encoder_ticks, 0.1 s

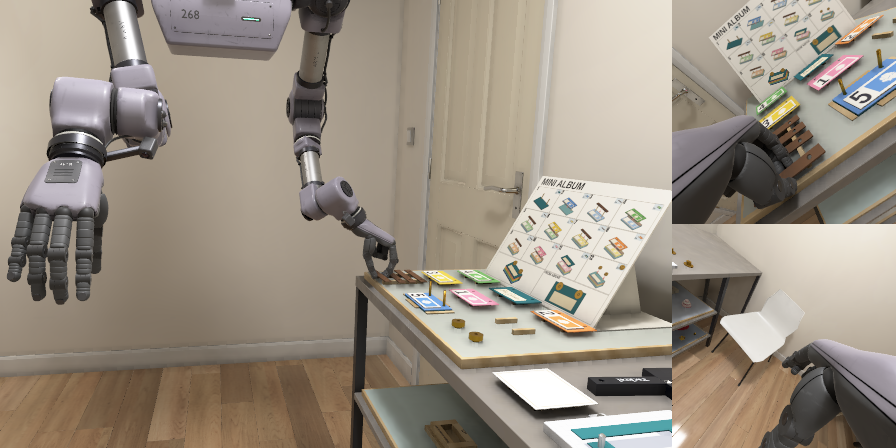R joints 21 -12 73 -14 -58 4, 607 -172 991, 0 0 -100, 100 0 0, 96, tips 15 -12 123, 26 105 124, 5 106 125, -16 106 122, -40 102 103. L joints -49 0 92 -51 -55 124, 41 377 838, 0 4 -100, -2 -100 -4, 12, tips 15 -34 124, 22 -61 125, 5 -61 125, -11 -40 59, -27 -37 54. Torso joints 749. Base. Camera 1258 -31 1154, -96 23 -15, 23 97 3
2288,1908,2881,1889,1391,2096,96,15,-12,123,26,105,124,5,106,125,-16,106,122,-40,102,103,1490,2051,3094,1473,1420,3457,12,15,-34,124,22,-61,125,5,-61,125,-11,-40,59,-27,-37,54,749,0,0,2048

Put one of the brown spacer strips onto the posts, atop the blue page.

2288,1908,2881,1888,1391,2096,96,15,-12,123,26,105,124,5,106,125,-16,106,122,-40,102,103,1467,2050,3157,1492,1395,3422,0,16,-42,122,22,-57,124,5,-57,124,-11,-40,58,-27,-38,53,749,0,0,2048
